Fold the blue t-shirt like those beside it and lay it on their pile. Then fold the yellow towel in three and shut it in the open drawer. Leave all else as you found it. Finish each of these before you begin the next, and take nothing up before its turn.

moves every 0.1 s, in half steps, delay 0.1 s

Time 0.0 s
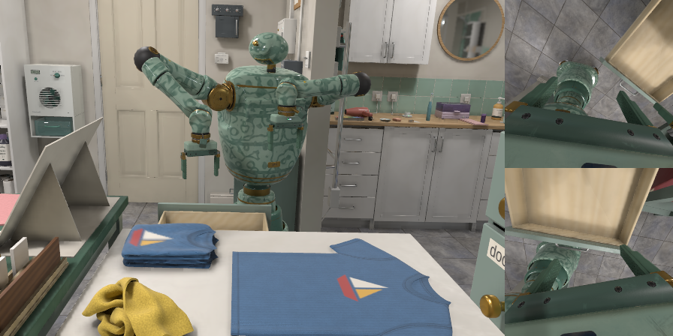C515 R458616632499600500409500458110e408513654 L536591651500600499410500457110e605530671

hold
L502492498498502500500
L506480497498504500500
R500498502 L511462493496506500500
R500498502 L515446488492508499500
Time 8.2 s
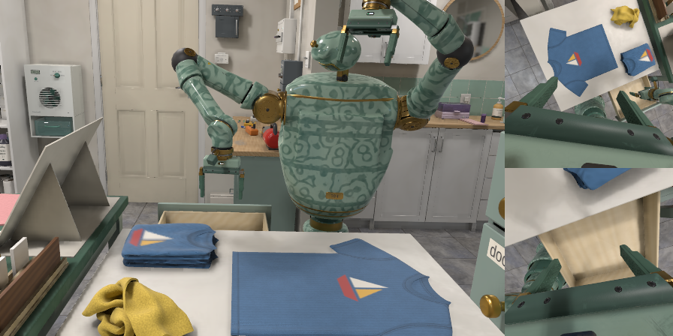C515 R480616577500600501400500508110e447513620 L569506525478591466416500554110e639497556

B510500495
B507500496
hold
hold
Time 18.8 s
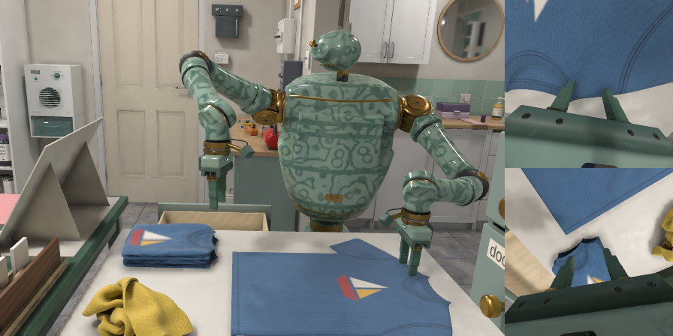C515 R481597510503600493471494404052e459514578 L607635505500600500497500600052e663591550

R430472533490556481500e466488573
R436476538490560477500e466496577
R442482538491562471500e466506579
R450488539491562467500e466516581
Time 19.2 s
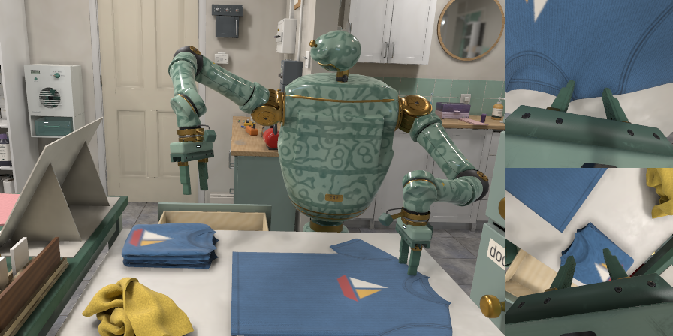C515 R466591516512598484435495424052e452512594 L607635505500600500497500600052e663591550

R462496538492562461500e466528579
R476504534493562455500e468540577
R491512527495560449500e471552569
R506518521498556445500e474562562
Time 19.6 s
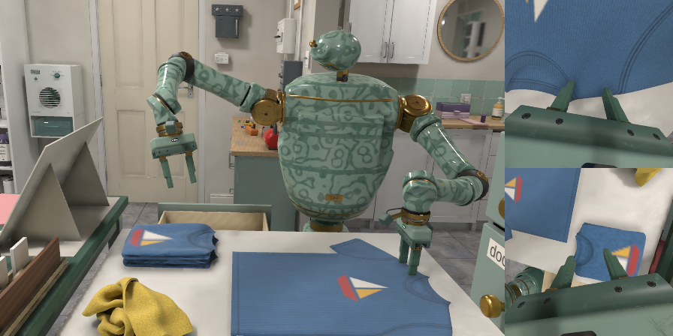C515 R457590524527591468409513461052e445518611 L607635505500600500497500600052e663591550

R515524514497544447500e475576550
R519536508497528455500e478586536
R524548500495508469500e484592520
R537556494494492479500e488600497
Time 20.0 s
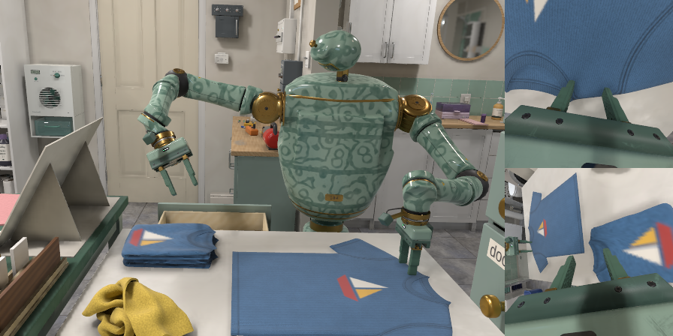C515 R459595527545576454412547490052e439533622 L607634505500600500497500600052e663591550

R554556483493482485500
R571550473491474489500e502592464
R590546467491468493500e508582445
R600532462490462499500e513564429
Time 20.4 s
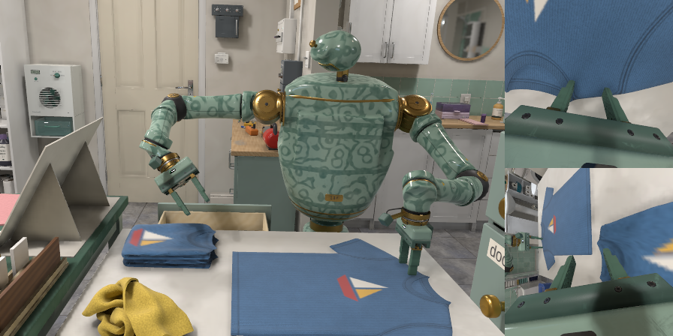C515 R469607524560567456420557480052e438554618 L607635505500600500497500600052e663591550

R604530467491456507500e516546421
R595524474488450517500e521530418 L502500500
R584520481485442525500e525518414
R568514487485440531500e527500416
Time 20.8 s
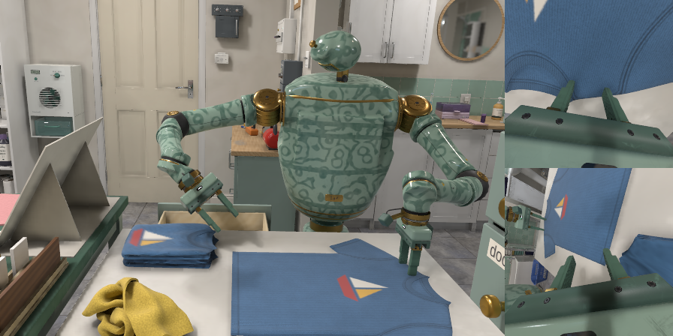C515 R490614517569567472429552452052e441564602 L607635505500600500497500600052e663591550

R554510487484440535500e526484420
R540504486486442537500e528474424
R528500485486444539500e532470427
R514494481486448541500e531462435 L500498500500500500497
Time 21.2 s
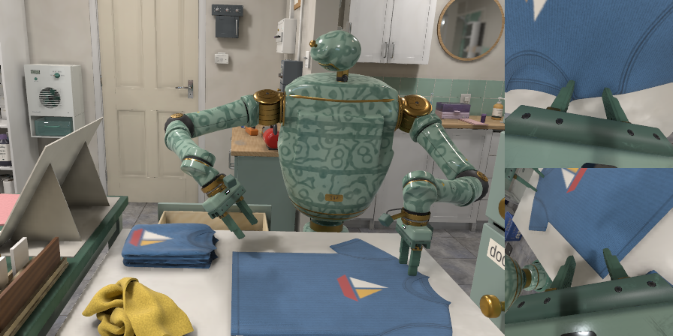C515 R502617514559580493449531420052e447562585 L607635505500600500497500600052e663591550

R504488480488452539500e530454443 L500498502
R494484479490458539500e529454451
R486478478490462539500e528454459
R482476478490468535500e526456466
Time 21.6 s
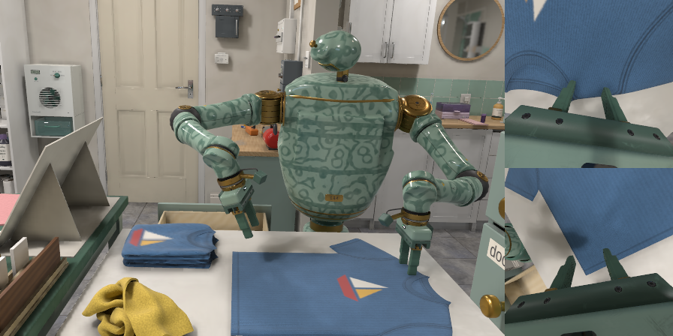C515 R504615510535593503475512404052e454554573 L607635505500600500497500600049e663591550

R480474478491472531500e523458472
R480474482493476529500e523464474
R482474484495482526500e520468480
R485478488496486520500e516472486
